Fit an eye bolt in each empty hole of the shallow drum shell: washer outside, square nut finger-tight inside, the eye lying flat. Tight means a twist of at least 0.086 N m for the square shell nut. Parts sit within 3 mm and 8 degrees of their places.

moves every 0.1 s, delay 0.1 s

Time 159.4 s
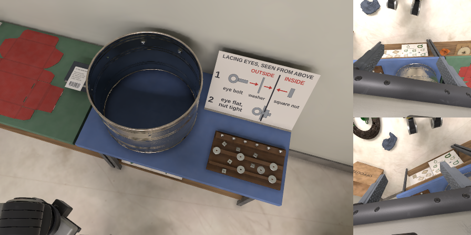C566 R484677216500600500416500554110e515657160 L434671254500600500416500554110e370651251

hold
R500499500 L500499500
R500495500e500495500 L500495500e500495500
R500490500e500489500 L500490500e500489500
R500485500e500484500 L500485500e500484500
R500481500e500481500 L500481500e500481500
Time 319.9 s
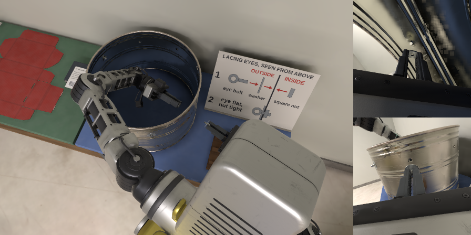C566 R529727343419486557558500582006e596720244 L502724362582500442541571558015e433673348

R491498506498500497500 L505500496500501500500
R483497510497501495500 L508499492
R477496513496501494500 L512499489500501500500
R476495513496501494500 L513499489500501500500
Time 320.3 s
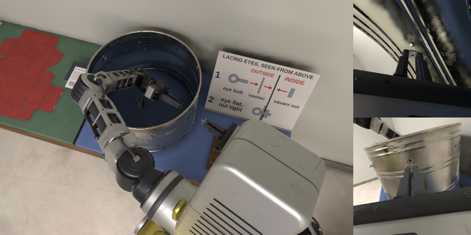C566 R523726346419492558558500581006e596717250 L505724359581500442541571557015e433673348

R481496511496501495500 L510499491500501500500
R489498507497501497500 L506499495
R495499502 L502500498
R499500500
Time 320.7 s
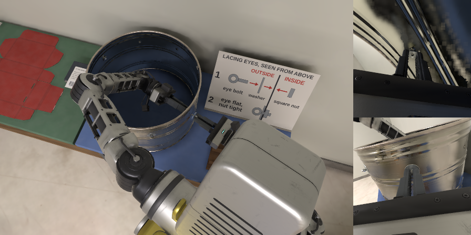C566 R517725350420500559559501580006e595713255 L509724356581500441542571557015e433673348

hold
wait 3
R499500500
R497500501
R495500503
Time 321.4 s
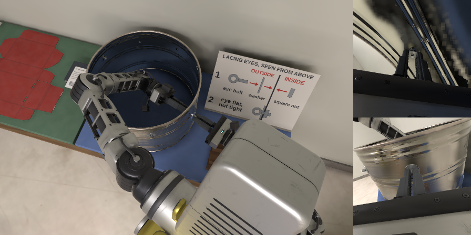C566 R516725350420500559559501580006e595713255 L509724356581500441542571557015e433673348

R495500503
R495499503
R496500503
R496500504
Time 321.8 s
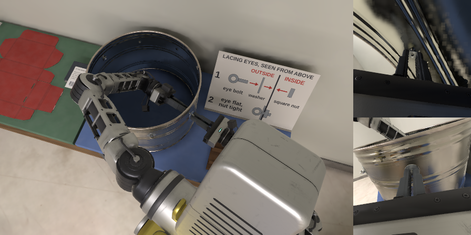C566 R514724351420500559559501580006e593713256 L509724356581500441542571557015e433673348

R495500504
R495500503
R500500500
hold
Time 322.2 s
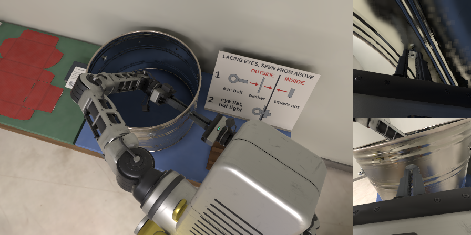C566 R513724352420500560560501580006e592713258 L509724356580500441542571557015e433673348

hold
hold
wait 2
R500500499
L501500500
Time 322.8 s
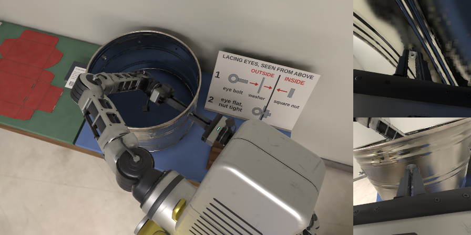C566 R513724352420500559559501580006e592713258 L509724356581500441542571557015e433673348

L502500499
L502500498
L502500498
L503500498
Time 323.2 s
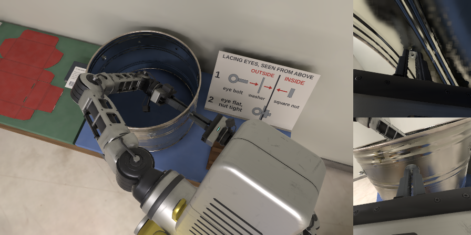C566 R513725352420500559559501580006e592713257 L509724355581500441542571557015e433673348

L503500498
L503500498
L503500498
L504500497
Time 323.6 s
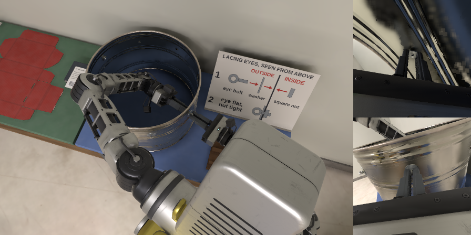C566 R513725352420500559559501580006e592713257 L510724355580500441542571557015e433673348

L505500497
R500500500 L500500500
hold
R499500501 L499500501
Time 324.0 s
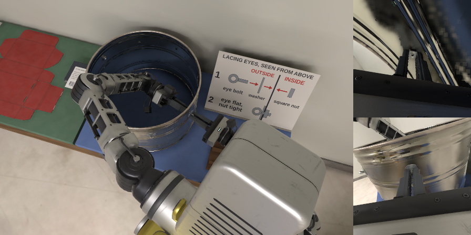C566 R514725352420500559559501580006e593713257 L511724354580500441542571557015e433673349

hold
hold
hold
R500500500481500514500 L500499499516500488500
R500500500461500528500 L500499499532500477500
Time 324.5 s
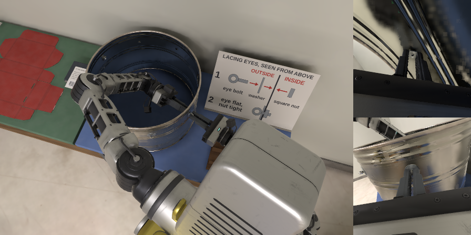C566 R513725352420500559559505580006e593713257 L511724354580500441544568559015e433673349

R500500500455500532500 L501499499537500473500
R499500500455500532500 L500500499537500473500
R499500500454500532500 L500500499537500473500
R499500501454500532500 L500500499537500473500
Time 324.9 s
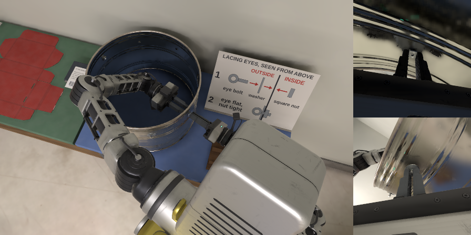C566 R513725352420500560537578550006e595710259 L510724354580500440559505580015e432674348

R499500501455500533500 L500500499537500473500
R499500501455500533500e504486509 L500500499537500473500e499499500
R499500501454499532500 L500500499538500473500
R499500501454499532500 L501500499538500473500
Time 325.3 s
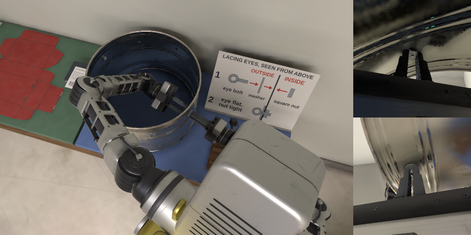C566 R513724352419499559483596477006e598702264 L510724354580500440544433559015e431675347

R499501500454500532500 L501500499537500473500
R499501500454500532500 L501500499537500473500
R499501501454500532500 L501500500537500472500
R499501501455500532500 L501500500537500472500
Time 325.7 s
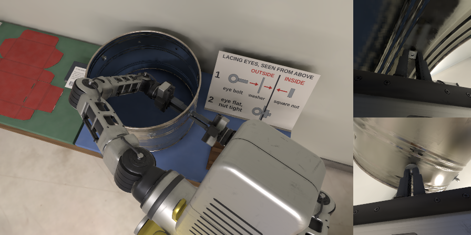C566 R513724352420499559448550431006e598699266 L510724354580500440513402517015e430676346

R499501500455499532500 L501500500537500473500
R499501500454499532500 L501500500537499473500e500500500
R498501500454499532500 L501500500537500472500
R498501500454500532500 L501500501538500472500
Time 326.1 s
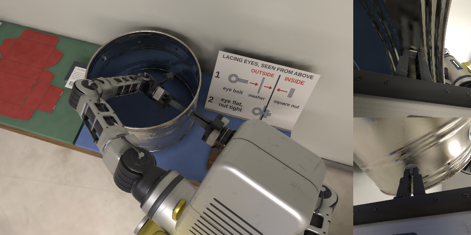C566 R513724352420499559444468424006e598693269 L510725354580500441473411463015e430677346

R498502500454500532500e496486510 L501500501537500472500
R498501500454499533500 L502499500537500473500
R499501500455499533500 L502499501537500473500
R498501499458499530500 L501499500535500474500
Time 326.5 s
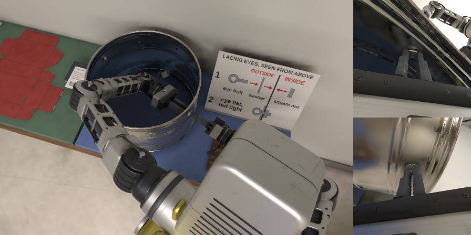C566 R513724352420499560484404477006e597686273 L510725354580501440443471423015e430678345

R500501499473499518500 L501499501521500483500
R501501498 L500499501507500494500
R501501497499500501500
L499499501
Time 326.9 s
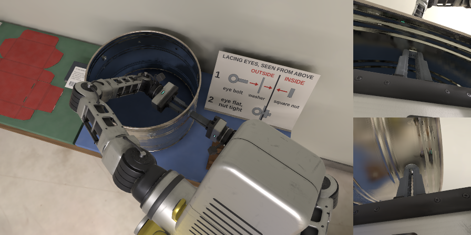C566 R513724352420500560501400501006e597684274 L510725354580500440440495420015e430679345

hold
hold
L500500500500500500500
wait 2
R500501499
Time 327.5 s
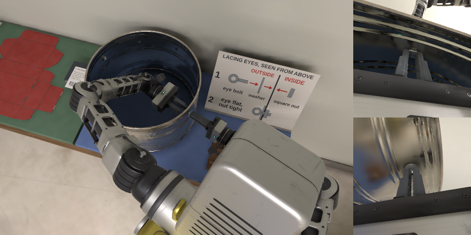C566 R514724352420499560501400501006e597685274 L511725354580501440440495420015e430679345

L500500500
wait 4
R498500501 L499499502500500500514
R497500502 L498499503
L498499502499499499500
R499500501503500497500 L499500500496500502500
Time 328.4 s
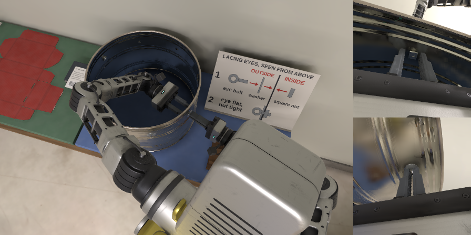C566 R513725352420499560501400500006e596685274 L510725354580501440440495420029e430679345

R500500500520500485500 L500500499480500514500
R500500500538500473500 L500500499463500526500
R500500500545500468500e502510495 L500500499456500532500
R500500501546500466500 L500499500454500533500
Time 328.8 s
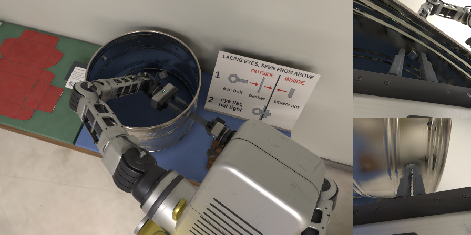C566 R513725352420499559474411463006e597688272 L510725354580500440448451430029e430678345

R500500501547500466500 L500499500454500533500
R500501500547500466500 L500499500454500533500
R500501500547501466500 L500499500454500533500
R500501501547501466500 L500500500454500533500e502495502
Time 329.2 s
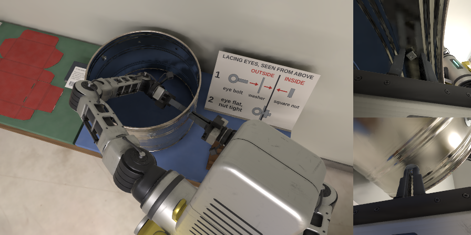C566 R513724352419500559444468424006e598693270 L510724354580500440482405476029e430678345

R500501501547500466500 L500500500454500533500
R500501501547500466500 L500500501455500533500
R500501500546500467500e499512494 L500500501455500533500
R500501500546500467500 L500500501454500533500
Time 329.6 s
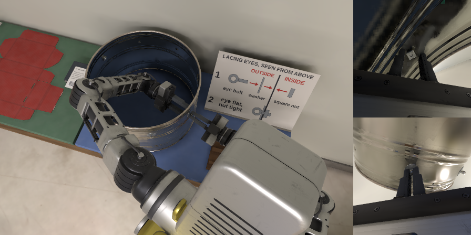C566 R513724352419500559450553432006e598699266 L510724354580500441531415543029e431676346

R500500501547501466500 L500500501454500533500
R500500501547501466500 L501500500454500533500e503495503
R500500500547500467500 L501500500454500533500
R500500500547500467500 L500500501454500533500
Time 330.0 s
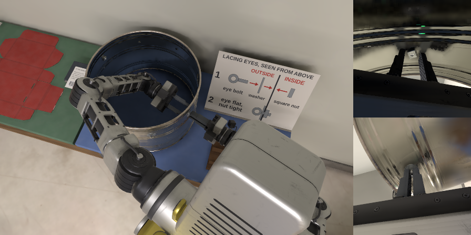C566 R513725352420500560492599489006e597704263 L510724354581500441559485580029e431675347

R499500500547500467500 L499500500454500533500
R499500500544500469500e495508495 L500500500457500531500
R499500500527500481500 L500500500474500519500
R500500500509500493500 L500501500491500507500
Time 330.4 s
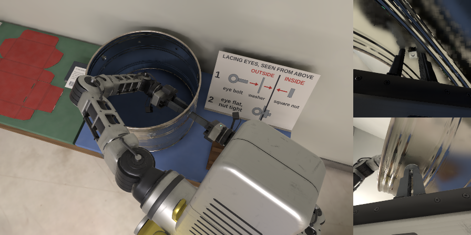C566 R513725352420500559539575554006e594709260 L510724354581500441546563562029e432674348

hold
L500500500
hold
L500500500500500499470
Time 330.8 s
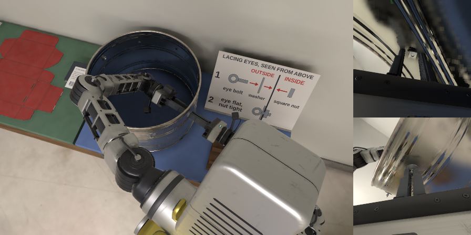C566 R513725352420500559544567559006e594709260 L510724354581500441541571557029e432674348

hold
L500500500
hold
R500500500497500502500 L500500500504500498500
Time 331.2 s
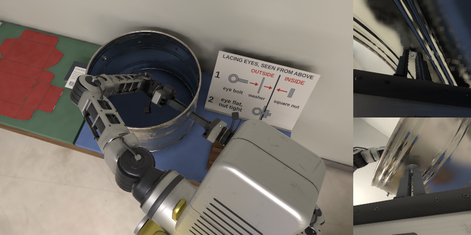C566 R513725352419500559544568559006e594709260 L510724354581500441542571557015e432674348

R500500500480500514500 L500500500520500486500
R500500500462500527500 L500500500537500474500
R500500500454500533500 L500500500544500469500
R500500500453500533500 L500500500545500467500
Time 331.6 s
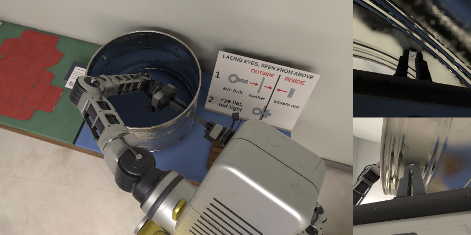C566 R513725352419500559514597519006e596706262 L510724354580500441558522579015e431675347

R499500500453500533500 L500500500546500467500e500501500
R500500500453500533500 L500500500546500467500
R500500500453500533500 L501500500546500467500
R499501500453500533500 L501500501546499467500
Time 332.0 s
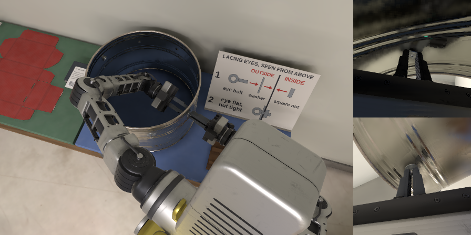C566 R513724352420500559470586459006e597702264 L510724354580500440552449569015e431676347

R499501500453500534500 L501500501546499467500
R499501500453500534500e501484510 L501499501546499466500
R499500500453499533500 L501499501546500466500
R499501500453499533500 L501499501545500466500e500500500
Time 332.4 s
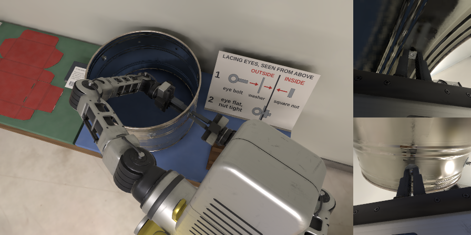C566 R513724352420499560441515421006e598697267 L510724354580500440511401513015e430677346

R499501499453499533500 L501499501545499466500
R499501499453499533500 L501498501546499466500
R499501499453499533500 L501498501546500466500
R499502499453500533500 L501498501545500466500
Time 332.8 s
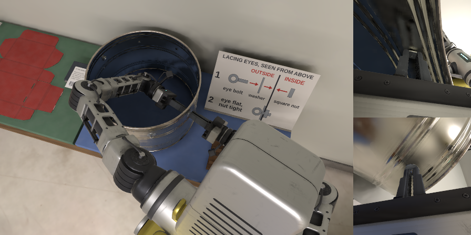C566 R513724353420499560456434440006e598690271 L510724354580501440463423449015e430678345

R499502499453499533500e496486508 L501498501545500466500
R499502499456499531500 L501498501543500469500
R499502499472499519500 L501498501526500480500
L501499500508500492500
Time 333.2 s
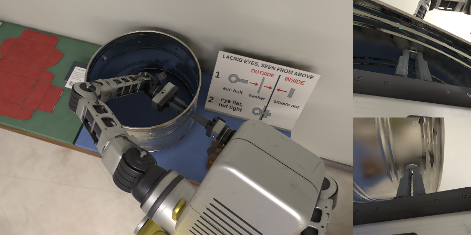C566 R513724353420499560500400499006e597685274 L511724354580501440441493420015e429679345

L500499500501500498500
hold
L500498500500500500514
hold
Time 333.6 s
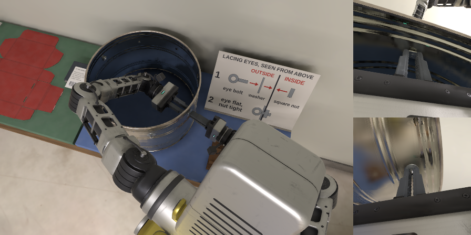C566 R513724353420499560501400500006e596685274 L511724354580501441441495420015e429679345

hold
R499500500500500500500
hold
L500501500
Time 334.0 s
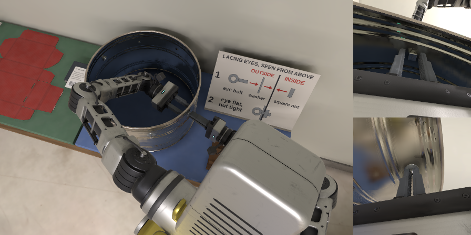C566 R513725352420500560501400500006e596685274 L511724354580501441441495420029e429679344

R500500500503500497500 L500501500496500502500
R500500500520500485500 L500501500480500514500
R500500500538500473500e501507497 L500500500463500526500
R500500500545500468500 L500500500456500532500
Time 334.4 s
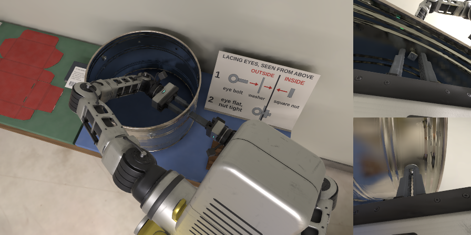C566 R513725352420500559485403480006e597686274 L511724354580500441443470423029e429679345

R500500501547500466500 L500500500455500533500e503494504
R500500501547500466500 L500500500454500533500
R500501500547500466500 L500500501454500533500
R500501501547501466500 L499500501454500533500
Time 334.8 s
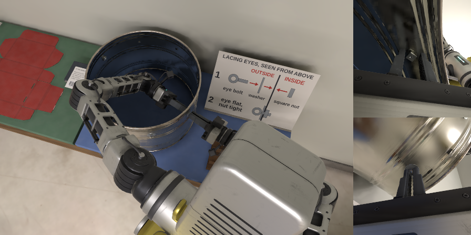C566 R513724352419500559447457427006e598691271 L511724354580500440476408468029e430677346

R500501501547501466500 L500500500454500533500
R500501501547500466500e499511493 L500500500454500533500
R500501501546500466500 L500500501454500533500
R500501501546500466500 L499500501454500533500
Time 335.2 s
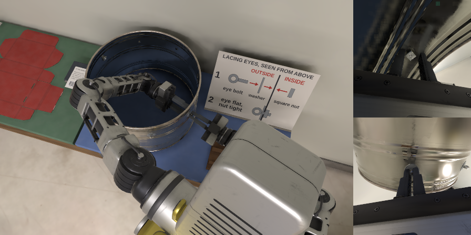C566 R513724352419500559447543427006e598697267 L511724354580500441526410535029e431677346

R500501500547500467500 L500500500454500533500
R500501500547500467500 L500500500455500533500
R500500501547501466500 L500500500455500533500
R500500501547501466500e497511494 L500500500454500533500
